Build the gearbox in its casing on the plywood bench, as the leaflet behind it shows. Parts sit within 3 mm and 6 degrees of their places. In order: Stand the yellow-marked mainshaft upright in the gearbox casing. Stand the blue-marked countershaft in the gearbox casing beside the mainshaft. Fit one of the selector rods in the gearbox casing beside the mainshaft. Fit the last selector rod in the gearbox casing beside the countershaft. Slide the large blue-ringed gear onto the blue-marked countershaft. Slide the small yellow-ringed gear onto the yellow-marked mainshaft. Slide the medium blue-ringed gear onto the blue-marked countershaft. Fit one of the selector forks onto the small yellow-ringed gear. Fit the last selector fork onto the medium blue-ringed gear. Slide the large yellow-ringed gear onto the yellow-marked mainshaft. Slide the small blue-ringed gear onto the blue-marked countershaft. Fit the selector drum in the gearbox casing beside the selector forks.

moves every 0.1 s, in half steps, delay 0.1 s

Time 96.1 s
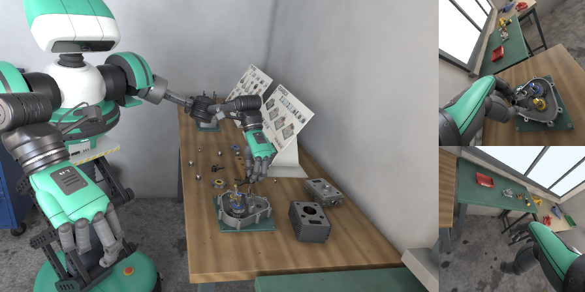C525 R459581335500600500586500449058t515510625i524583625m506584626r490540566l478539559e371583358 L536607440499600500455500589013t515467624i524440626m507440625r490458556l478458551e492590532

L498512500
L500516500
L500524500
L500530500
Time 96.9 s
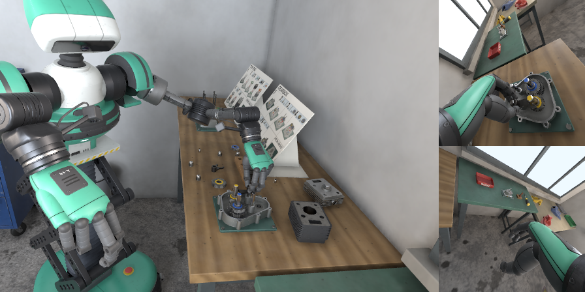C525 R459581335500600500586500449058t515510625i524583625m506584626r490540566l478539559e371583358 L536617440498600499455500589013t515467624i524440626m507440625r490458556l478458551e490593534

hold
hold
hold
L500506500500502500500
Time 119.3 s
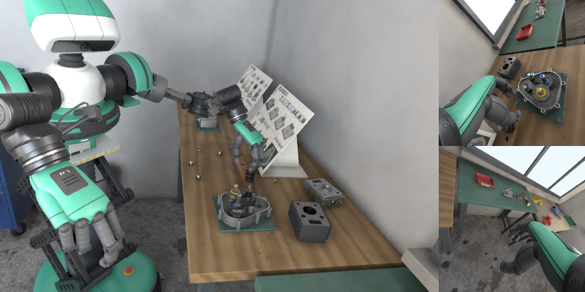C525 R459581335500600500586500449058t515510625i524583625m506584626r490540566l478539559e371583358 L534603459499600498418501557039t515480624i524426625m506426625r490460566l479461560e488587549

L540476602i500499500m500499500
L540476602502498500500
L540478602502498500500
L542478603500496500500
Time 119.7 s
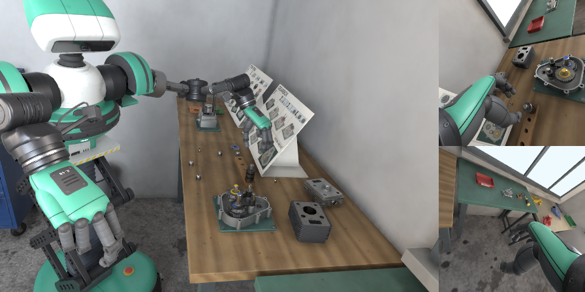C525 R459581335500600500586500449058t515510625i524583625m506584626r490540566l478539559e371583358 L542598481499600499417500556041t515481625i524425625m506425625r490460566l479461560e481576564

L542476603
L540474602500498500500
L538474600500498500500e453394537
L540474600500496500500e461422522
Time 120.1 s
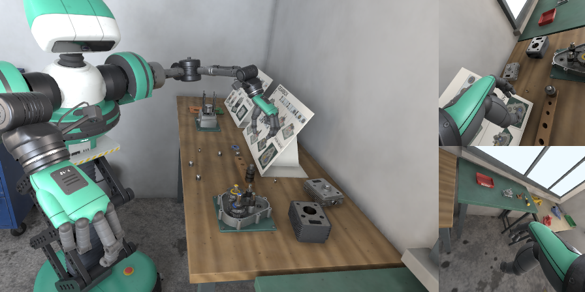C525 R459581335500600500586500449058t515510625i524583625m506584626r490540566l478539559e371583358 L552592505499600498416500554041t515481625i524425625m506425625r490460566l479461560e471555575

L540476602500496500500
L537484604
L528492600502498500500
L496522585
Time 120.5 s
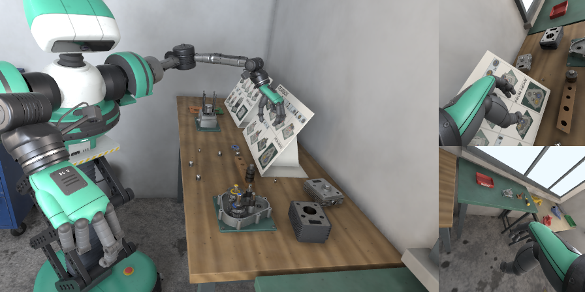C525 R459581335500600500586500449058t515510625i524583625m506584626r490540566l478539559e371583358 L558589524499600499415500552041t515481625i524425625m506425625r490460566l479461560e465546578

L464554566502498498500
L442574551500496498500
L434580543500496500500
L432582541
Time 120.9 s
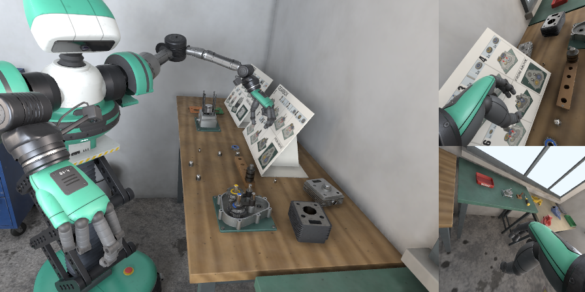C525 R459581335500600500586500449058t515510625i524583625m506584626r490540566l478539559e371583358 L547605537500600499414500550041t515481625i524425625m506425625r490460566l479461560e453538582

L435584539502498500500
L439580538
L444572535502498502500
L453556527500498502500
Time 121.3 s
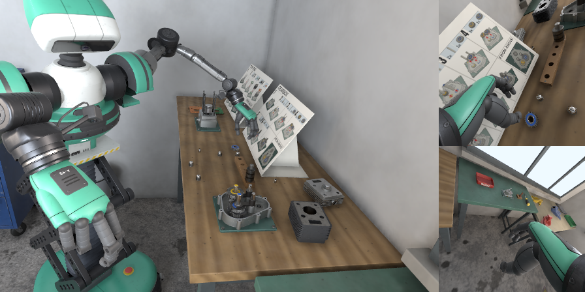C525 R459581335500600500586500449058t515510625i524583625m506584626r490540566l478539559e371583358 L535620544500600500413500549041t515481625i524425625m506425625r490460566l479461560e445535584

L467540520
L484520509
hold
L500500500
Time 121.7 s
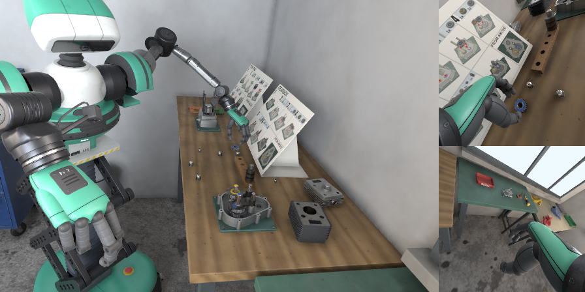C525 R459581335500600500586500449058t515510625i524583625m506584626r490540566l478539559e371583358 L531625547500600499413500549041t515481625i524425625m506425625r490460566l479461560e443535584

hold
L500502500
L500514500502500498500
L498528502
L498536500
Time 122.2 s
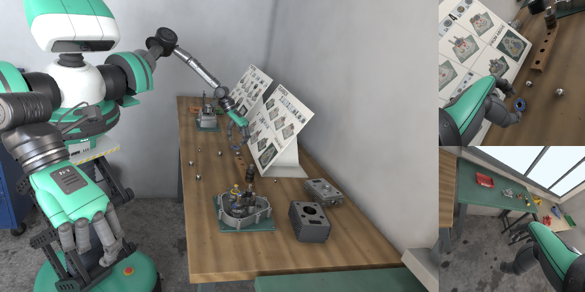C525 R459581335500600500586500449058t515510625i524583625m506584626r490540566l478539559e371583358 L531628547500600500413500549041t515481625i524425625m506425625r490460566l479461560e444535584

L500534500500498500500
L500522500
hold
hold
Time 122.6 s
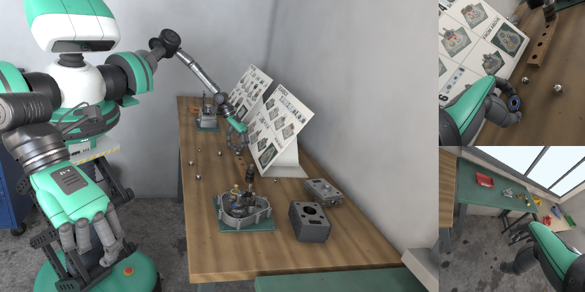C525 R459581335500600500586500449058t515510625i524583625m506584626r490540566l478539559e371583358 L531633547500600500412500548041t515481625i524425625m506425625r490460566l479461560e447536584

hold
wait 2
Le495508505
Le488518510
Le485526513
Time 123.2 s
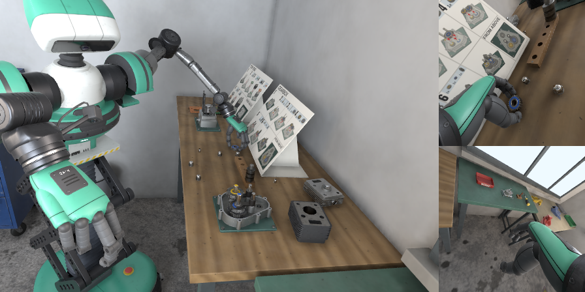C525 R459581335500600500586500449058t515510625i524583625m506584626r490540566l478539559e371583358 L531633547500600500412500548041t515481625i524425625m506425625r490460566l479461560e446538584

Le487524512
hold
hold
hold
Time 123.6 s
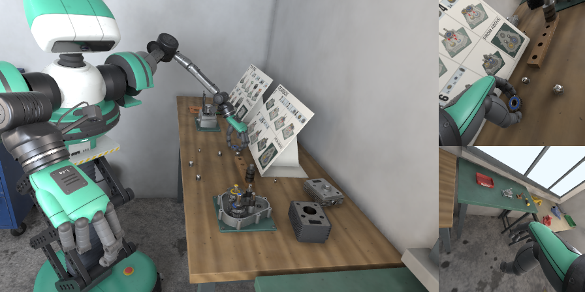C525 R459581335500600500586500449058t515510625i524583625m506584626r490540566l478539559e371583358 L531633547500600500412500548041t515481625i524425625m506425625r490460566l479461560e444541586

hold
Lt500494500i500505500m500505500
L500496500
L500478500i500505500m500505500
L505458497t500495500i500505500m500505500
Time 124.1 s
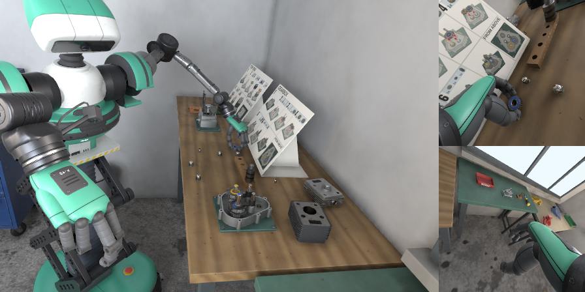C525 R459581335500600500586500449058t515510625i524583625m506584626r490540566l478539559e371583358 L531632547500600500412500548031t515476625i524430625m506430625r490460566l479461560e444541586

L522440484i500505500m500505500
L541432470t500495500i500505500m500505500
L556426459t500495500i500505500m500505500
L563424454t500495500i500505500m500505500
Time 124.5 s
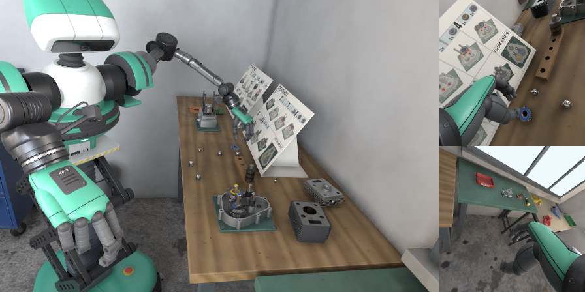C525 R459581335500600500586500449058t515510625i524583625m506584626r490540566l478539559e371583358 L538618541500600500412500548019t515470625i524436626m506436625r490460566l479461560e446541585

L563422454t500495500i500506500m500505500
L563420454t500495500i500506500m500505500
L563420454t500495500i500506500m500505500
L562424450t500495500i500506500m500505500
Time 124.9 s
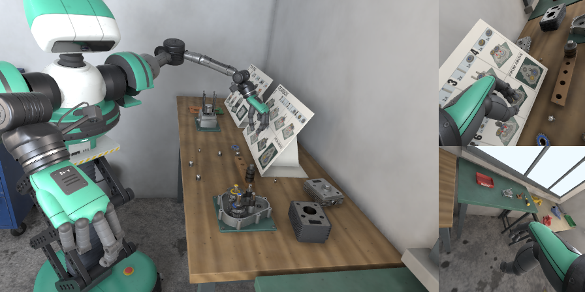C525 R459581335500600500586500449058t515510625i524583625m506584626r490540566l478539559e371583358 L552601531500600500412500548006t515464625i524443626m506443625r490460566l479461560e457546582

L546438436t500495500i500506500m500505500
L525456419t499495500m500505500
L497482405t500497499i499503499m500502499
L474504399t501490497i498506498m500505498r500500498l500500498
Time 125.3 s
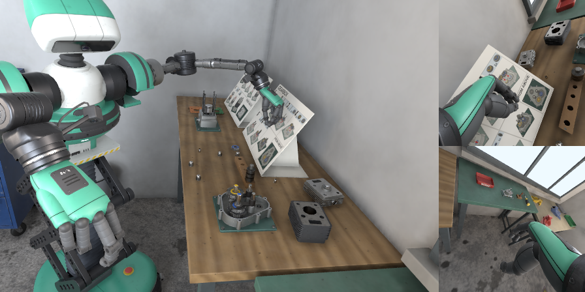C525 R459581335500600500586500449058t515510625i524583625m506584626r490540566l478539559e371583358 L557592513500600500412500548000t515459624i524449626m506448625r490460566l479461560e470556577

L463516396t502484494i498508497m499507496r500500497
L461520396t501486495i498507497r500500497l501500497
L461520396t500496499i499502499m500502500r500500497l501499497
L463520396t501498499m500501500r500500497
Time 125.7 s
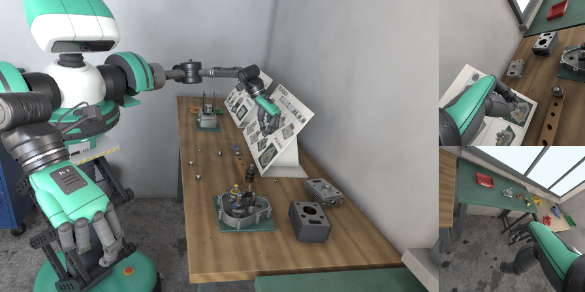C525 R459581335500600500586500449058t515510625i524583625m506584626r490540566l478539559e371583358 L550596493500600501412500548000t515457624i523450625m506450625r490460563l479460557e477565570

L463518396i500502499r500500497l500500498
L462518398r500499498l500500498e541544439
L460518398l500500499e541538431
L461518396
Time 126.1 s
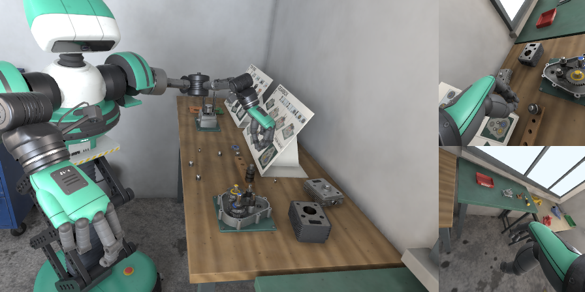C525 R459581335500600500586500449058t515510625i524583625m506584626r490540566l478539559e371583358 L542599472500600500412500548000t515458624i524450625m506449625r491459560l479460554e486575557

L461520396500500500500
L463520396
L463518396
L462518398
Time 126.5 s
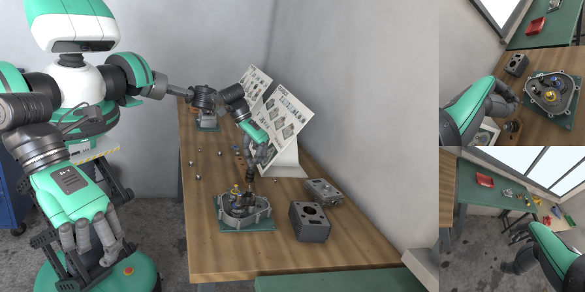C525 R459581335500600500586500449058t515510625i524583625m506584626r490540566l478539559e371583358 L533604446500600500412500548000t515458624i524450625m506449625r491459560l479460554e493583539

L463518402
L466518409
L472516429l500500501e505506438
L482514451
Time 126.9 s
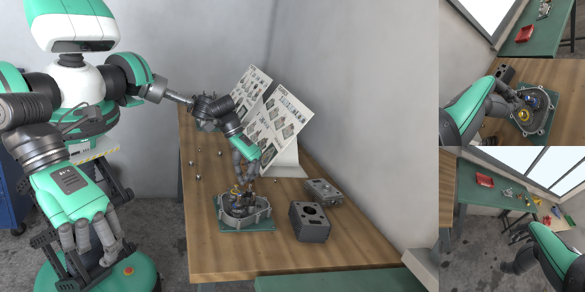C525 R459581335500600500586500449058t515510625i524583625m506584626r490540566l478539559e371583358 L527608430500600501412500548000t515458624i524450625m506449625r491459560l479460554e495586522

L490508478
hold
hold
L500498502500498500500
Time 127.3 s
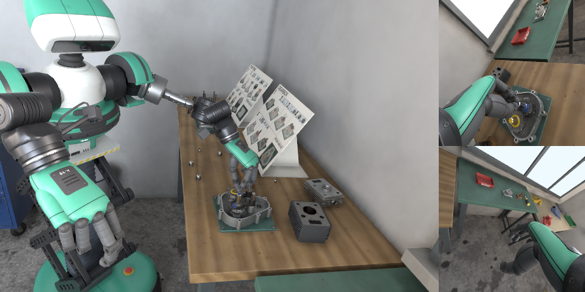C525 R459581335500600500586500449058t515510625i524583625m506584626r490540566l478539559e371583358 L526609427500600500412500548000t515458624i524450625m506449625r490459560l478460555e495587520

hold
L504496509t500499500i499500500m500499500r499500501
L510490529t500509501i501491501m501490501r500500502l500500502
L519484555t500519501i501480501m501480501r500500503l500501504
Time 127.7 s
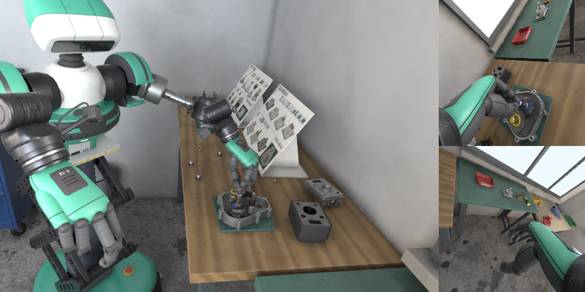C525 R459581335500600500586500449058t515510625i524583625m506584626r490540566l478539559e371583358 L527608430500600500412500547000t515460624i524447626m506447625r490459561l478460556e495586522

L528480579t500522500i501478500m500479500r500499503
L535480597i499485499r500500502
L537478606i499493499r500500502l501500501
L537478608m500498500e478470596
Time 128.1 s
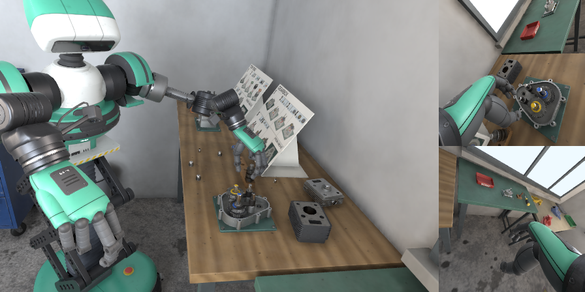C525 R459581335500600500586500449058t515510625i524583625m506584626r490540566l478539559e371583358 L535603452500600500412500547040t515481624i524426625m506426625r490459565l479461559e493583539

L537478606r500501501e474462593
L537478606r500501501
L537480606
L539478606
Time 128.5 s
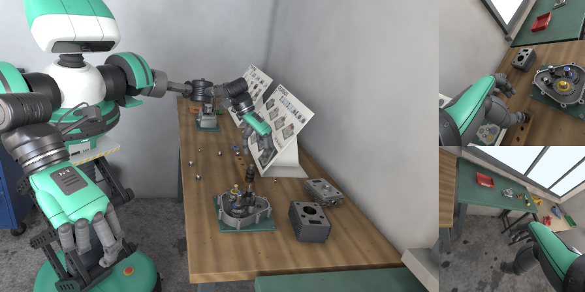C525 R459581335500600500586500449058t515510625i524583625m506584626r490540566l478539559e371583358 L542599471500600500412500547041t515482624i524425625m506426625r490460566l479461559e486575557

L539478608
L537478608
L537478606498502500500
L537478606
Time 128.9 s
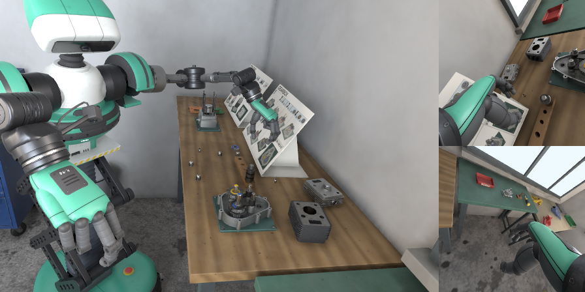C525 R459581335500600500586500449058t515510625i524583625m506584626r490540566l478539559e371583358 L550595494500600500412500548041t515482624i524425625m506426625r490460566l479461559e477564571

L539478608500500500500
L537480608
L535482607
L516502599
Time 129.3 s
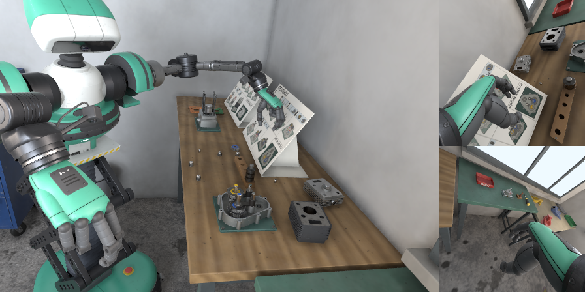C525 R459581335500600500586500449058t515510625i524583625m506584626r490540566l478539559e371583358 L557590517500600500412500548041t515482624i524425625m506426625r490460566l479461559e468555577

L484534587e443452529
L454558572
L439570559
L432578549
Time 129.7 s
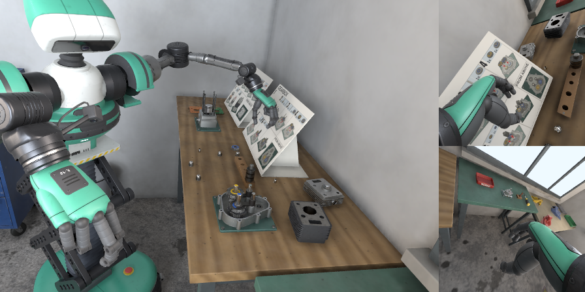C525 R459581335500600500586500449058t515510625i524583625m506584626r490540566l478539559e371583358 L550601533500600500412500548041t515482624i524425625m506426625r490460566l479461559e455544583

L431580547
L433578547
L435576546
L445564538
